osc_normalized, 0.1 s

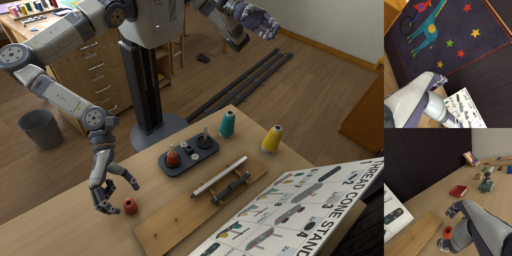R 550 -580 69, 75 13 -65, 18 -98 0, 60, tips 15 9 124, 24 84 125, 6 84 125, -10 40 66, -22 39 60. L 544 23 348, 62 -78 -2, -76 -61 22, 96, tips 15 12 123, 21 -106 124, 4 -106 125, -13 -107 122, -28 -104 102. Base. Camera 837 -660 601, -44 53 -73, 76 65 2

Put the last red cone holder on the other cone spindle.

[0.000, -0.004, -0.043, 0.000, 0.000, 0.000, -0.10, 0.001, 0.034, 0.001, 0.000, -0.038, 0.000, 0.000, -0.032, 0.002, 0.000, 0.000, 0.000, 0.000, 0.000, 0.000, 0.000, 0.000, 0.000, 0.000, 0.000, 0.000, -1.00, 0.000, 0.000, 0.000, 0.000, 0.000, 0.000, 0.000, 0.000, 0.000, 0.000, 0.000, 0.000, 0.000, 0.000, 0.000, 0.000, 0.000, 0.000]
